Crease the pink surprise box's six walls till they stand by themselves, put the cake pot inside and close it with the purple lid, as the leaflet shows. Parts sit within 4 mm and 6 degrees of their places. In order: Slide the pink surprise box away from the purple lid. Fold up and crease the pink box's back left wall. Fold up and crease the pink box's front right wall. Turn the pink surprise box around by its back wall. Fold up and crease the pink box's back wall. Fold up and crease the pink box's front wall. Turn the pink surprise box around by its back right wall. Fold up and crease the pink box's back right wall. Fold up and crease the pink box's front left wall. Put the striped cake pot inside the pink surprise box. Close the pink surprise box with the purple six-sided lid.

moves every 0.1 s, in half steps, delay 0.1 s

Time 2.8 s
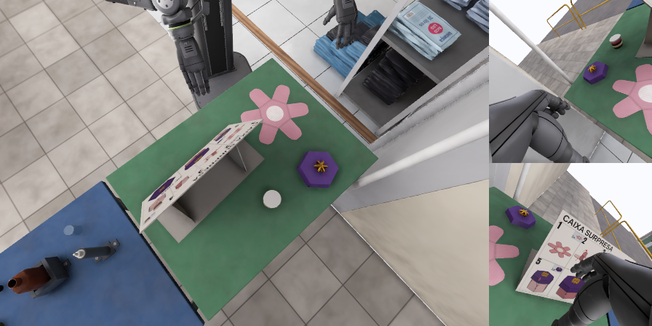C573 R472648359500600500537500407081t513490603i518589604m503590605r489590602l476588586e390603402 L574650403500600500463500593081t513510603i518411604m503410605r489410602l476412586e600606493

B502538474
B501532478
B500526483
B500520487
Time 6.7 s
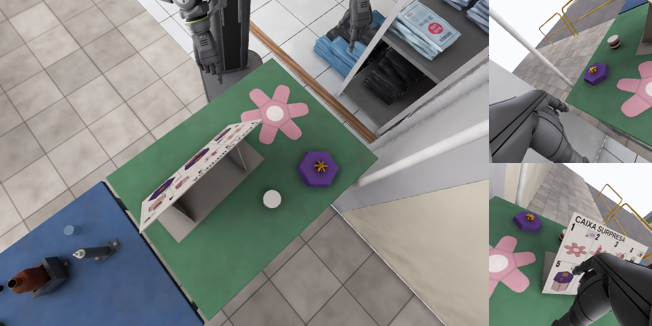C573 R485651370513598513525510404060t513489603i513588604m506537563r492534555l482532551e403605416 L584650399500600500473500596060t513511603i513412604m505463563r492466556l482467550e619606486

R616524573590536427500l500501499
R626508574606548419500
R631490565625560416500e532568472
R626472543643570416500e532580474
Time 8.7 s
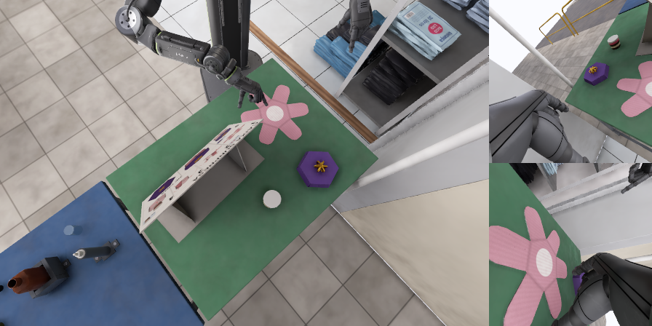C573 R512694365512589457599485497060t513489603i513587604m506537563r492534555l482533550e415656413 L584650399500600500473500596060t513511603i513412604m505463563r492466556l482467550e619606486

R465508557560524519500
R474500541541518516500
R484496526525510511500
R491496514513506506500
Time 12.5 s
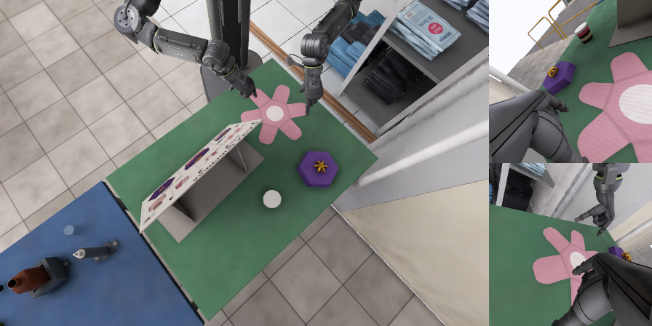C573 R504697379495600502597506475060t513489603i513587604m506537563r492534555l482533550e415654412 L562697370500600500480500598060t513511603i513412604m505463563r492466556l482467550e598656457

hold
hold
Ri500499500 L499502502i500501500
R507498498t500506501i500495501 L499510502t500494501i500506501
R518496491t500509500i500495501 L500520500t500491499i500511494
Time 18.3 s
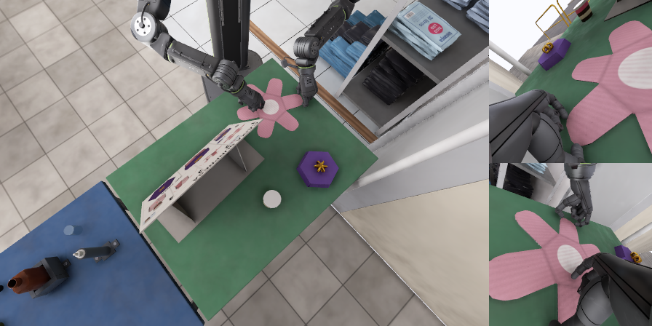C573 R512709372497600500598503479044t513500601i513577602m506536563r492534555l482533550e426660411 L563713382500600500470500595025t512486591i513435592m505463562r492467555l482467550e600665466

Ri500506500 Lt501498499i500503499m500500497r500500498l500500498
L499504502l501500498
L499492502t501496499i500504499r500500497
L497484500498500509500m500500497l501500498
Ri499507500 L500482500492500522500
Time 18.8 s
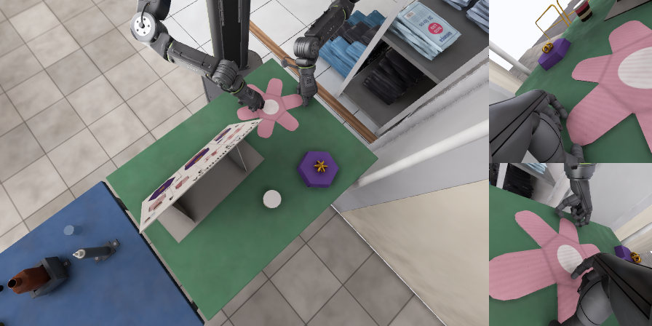C573 R512709372497600500598503479044t513500601i513577602m506536563r492534555l482533550e426660411 L563713382500600500470500595025t512487591i513435591m505463560r492467554l482467548e600665466

L500486500488500537500m500500497r500500498l500500498
Ri499508499 L500490500487500544500t502498500r500499498l500499499
L500494500486500548500e525500542
Ri500509499 L500496500484500547500
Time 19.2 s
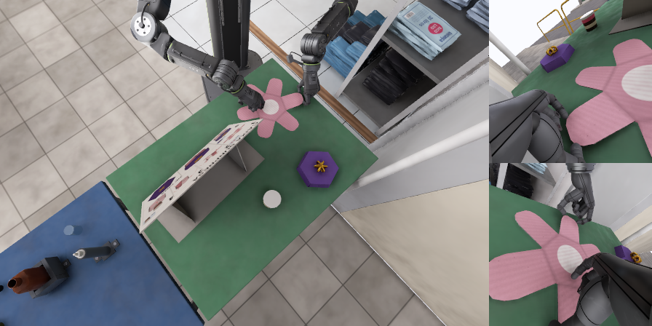C573 R512709372497600500598503479044t513500601i512577602m506536563r492534555l482533550e426660411 L562710382483598495470500595024t512486591i513435591m505463557r492467551l482467546e603665471

L500498500484500547500i500504499m500500501
L498496499486500545500
Ri499509500 L496494499486500545500
L493488499487500544500
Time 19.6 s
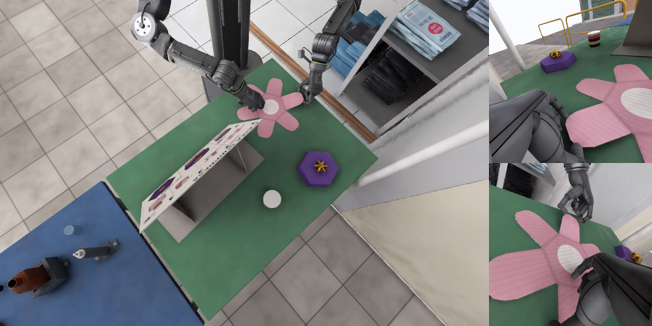C573 R512709372497600500598503479044t513500601i513577602m506536563r492534555l482533550e426660411 L562709382456589486470500595025t513486591i513435591m505463557r492466550l482466546e607665478

Ri499510499 L488480498489500535500t501497499m500500499
Ri500510499 L481470495493500520500i501505499r499499499l500500499
Ri500511499 L474462491t500497500
L468460489t500498500i500502500
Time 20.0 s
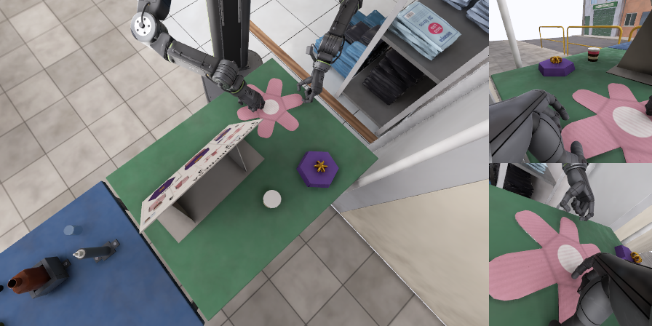C573 R512709372497600500598503479045t513500601i512578602m506536563r492534555l482533550e426660411 L560706382439577481470500595022t514485590i514437591m505463557r492466550l482466546e608665481

L463462488t500500501i500501501m500500506r500501506l500501505
L460468485t501495500i500504501
L472480490t501491500
Lt501496500i501505500
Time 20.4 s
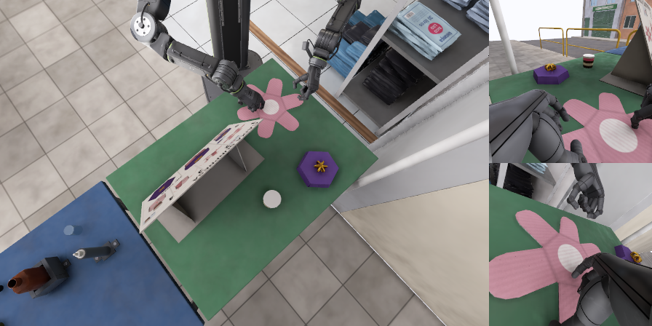C573 R512709372497600500598503479045t513500601i513579602m506536563r492534555l482533550e426660411 L553698380438576481470500595018t514482590i514441591m505464561r491466554l482467549e607665478

Lt500498500i500505500
hold
R500500500500500500500 Lt500499500i500503500
Ri499509500 Lt500498500
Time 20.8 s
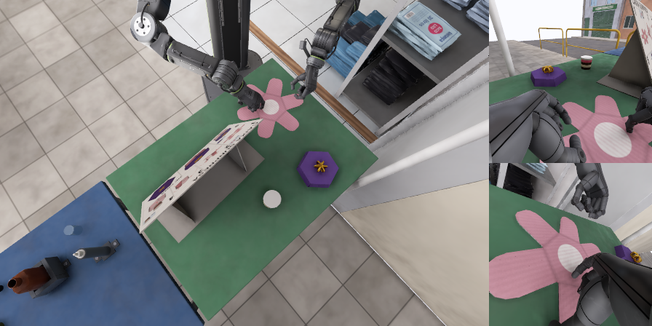C573 R512709372497600500598503479045t513500601i513579602m506536563r492534555l482533550e426660411 L551697379438576481470500595010t514477590i515446592m505463562r491466556l482467550e606666477

Lt500497500
R500498503i500499500 Lt500499499i500503499r500500499l500500499
Ri500497500 Lt500498499i500504499m500500497r500500497l501500498
R499502504500500503500i500495501 L500500503501500496500t500500499i500502499m500500498r500500498
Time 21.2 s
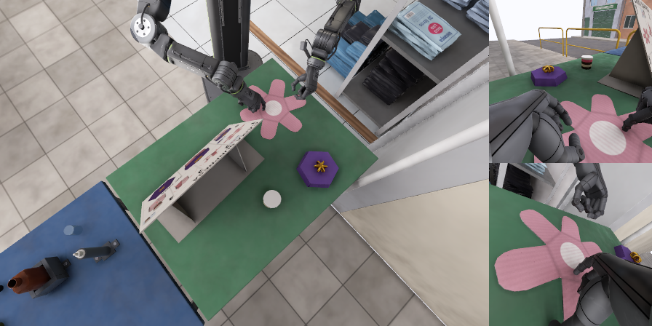C573 R512710372498600500598502479050t513500601i512588601m506536563r492534555l482533550e425660411 L552697379438576481470500595006t514475590i515448591m505463562r491466556l482467550e606666477

R499508504501500506500t498500500i500495501 L506504502504500485500t499505501i499495500m500500499
R498512506502502507500i500494501 L510510503506500477500t498512502i498485501m500500502r500500501l500500501
R498514506i501493501 L516514503509500471500t499514502i498483501r500500502
Ri502491501 L520518504511500468500t499511501m500500502
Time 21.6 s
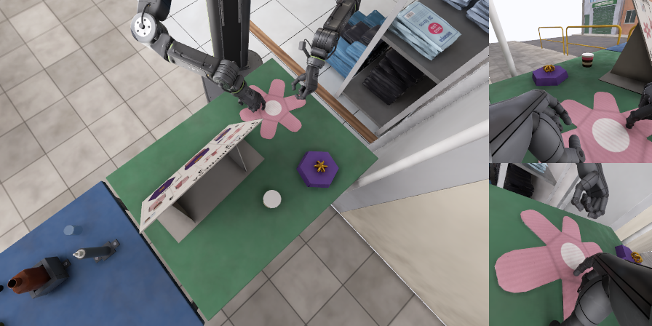C573 R512709372496600500598504479048t512500601i511585601m506536563r492534555l482533550e426660411 L553698379443580482470500595012t514479591i514444591m505463561r492466554l482467549e606665476

Ri502490501 L523522504510500466500t499506499l500500501
Ri503488501 L525524505510500466500t500503499i500498500
Ri503487502 L525524505510500466500t500501499
Ri503486502 L523524506510500466500
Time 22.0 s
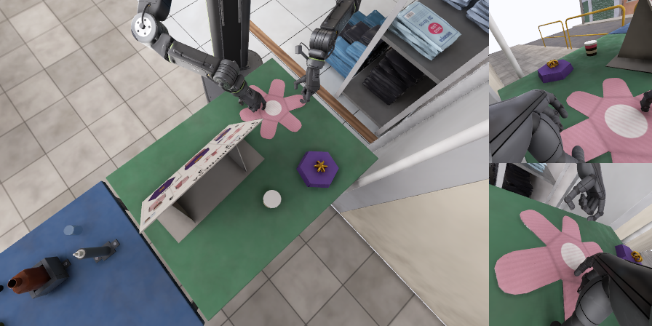C573 R513710372497600501597503478048t511500601i511585600m506536563r492534555l482533550e426660411 L557702380459590487470500595029t512490591i513432592m505463562r492466555l482467550e605664474

Ri504486502 L525524505510500466500
Ri504485503 L523524506511498468500
Rt501500500i504484503 L522522505511498468500
Ri503486502 L517518504510500466500t500502501i500498500
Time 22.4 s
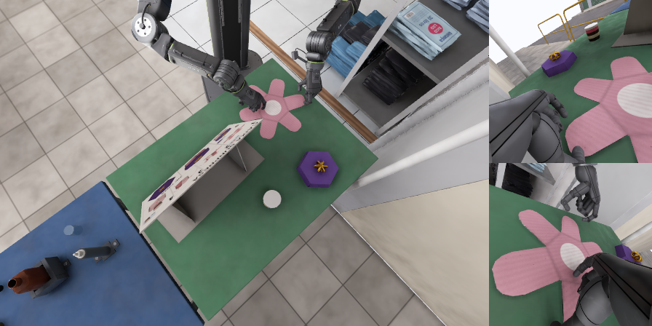C573 R513710372497600500597503478046t511500601i512580601m506536563r492534555l482533550e426660411 L562707381478597493470500595030t513490591i513432592m505463563r492466555l482467550e605664472

L514516502510500466500
Rt501500500i501492501 L510516501509500471500
Ri500496502 L503518500
Ri499500502 L496518499
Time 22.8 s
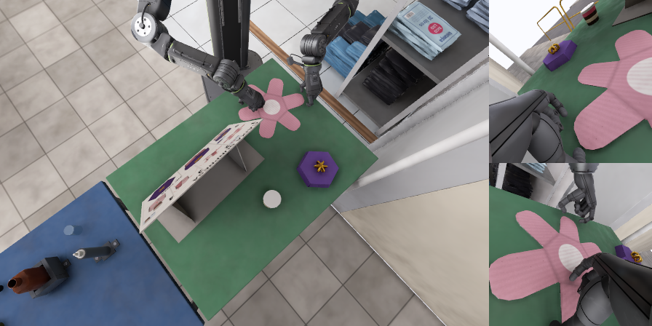C573 R513709373497600501597503478041t512500601i515570602m506536563r492534555l482533550e426660411 L566710382497600499469500595032t513492592i513430592m505463563r492466555l482467550e602663468

Ri499503502 L494518498
Ri499505501 L494512498
R494516501501500506500i499507501 L496508499
Ri499508501 Lt501500500
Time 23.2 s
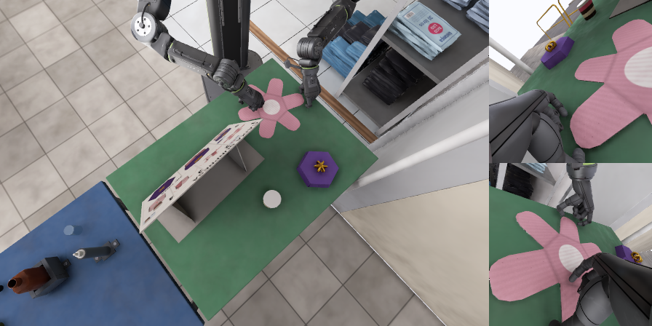C573 R513709373497600501598503478040t513500601i514569603m506536563r492534555l482533550e426660411 L566712382500600500469500595032t512492591i513430592m505463563r492466555l482467550e601664467

Ri498509500
Ri498511500 Lt502496500i500505500
Ri498512500 Lt503490499i501510500
Ri498513499 Lt503488499i501511500
Ri498515499 Lt502492500i501512500
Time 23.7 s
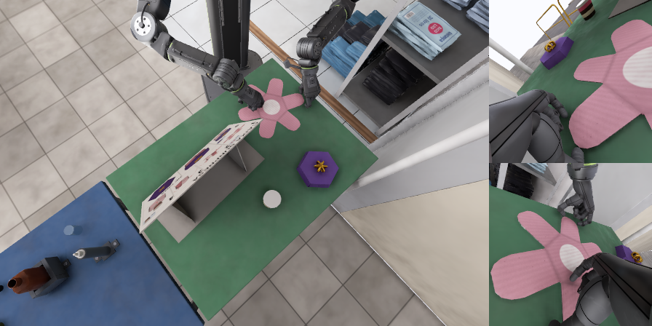C573 R512709373496600501598504478041t513500601i514571602m506536563r492534555l482533550e426660411 L565713382500600500470500595028t512489591i513434592m505463563r492466555l482467550e601665467

Ri498514499 Lt501502500i500501500
R498516499i498515499 Lt501500499i500501499m500500498r500500498l500500498
Ri498516498 L499502502m500500497l501500498
Ri498517498 L499492502t501498500i501503500r500500497
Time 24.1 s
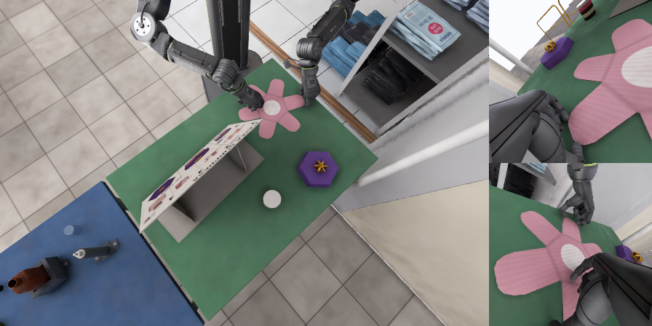C573 R512709373496600501598504478042t513500601i513573602m506536563r492534555l482533550e426660411 L565713381500600499469501595021t513485590i514439591m505463562r492466555l482467550e601665467

Ri498517498 L497482500498500506500m500500497l501500498e510488501
Ri498516498 L498480499493500520500
L500484500489500535500t501497499i500504499m500500497r500500498l500500498
Ri499510498 L502490501487500544500
